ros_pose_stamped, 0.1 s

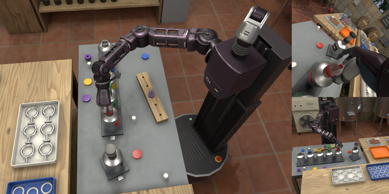R 573 -178 219, 0 0 -100, 36 93 0, 45, tips 11 6 104, 24 64 105, -2 64 104, -8 36 47, -19 35 43. Base. Camera 715 400 1250, -27 -45 -85, -88 47 4
pose: {position: {x: 0.5732, y: -0.1776, z: 0.2192}, orientation: {x: -0.182, y: -0.983, z: 0.000, w: 0.000}}
gripper: {position: 0.0452}
thumb: {thumb_x: 0.0112, thumb_y: 0.0058, thumb_z: 0.1037}
index: {index_x: 0.0243, index_y: 0.0635, index_z: 0.1049}
middle: {middle_x: -0.0023, middle_y: 0.0637, middle_z: 0.1041}
ring: {ring_x: -0.0081, ring_y: 0.0355, ring_z: 0.0470}
little: {little_x: -0.0189, little_y: 0.0352, little_z: 0.0428}
base: {forward: 0.0000, left: 0.0000, turn_left: 0.000}

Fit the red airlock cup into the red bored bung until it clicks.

pose: {position: {x: 0.5729, y: -0.1769, z: 0.2195}, orientation: {x: -0.182, y: -0.983, z: -0.001, w: 0.001}}
gripper: {position: 0.0594}
thumb: {thumb_x: 0.0122, thumb_y: 0.0032, thumb_z: 0.1038}
index: {index_x: 0.0217, index_y: 0.0749, index_z: 0.1049}
middle: {middle_x: 0.0026, middle_y: 0.0737, middle_z: 0.1046}
ring: {ring_x: -0.0081, ring_y: 0.0339, ring_z: 0.0526}
little: {little_x: -0.0179, little_y: 0.0338, little_z: 0.0459}
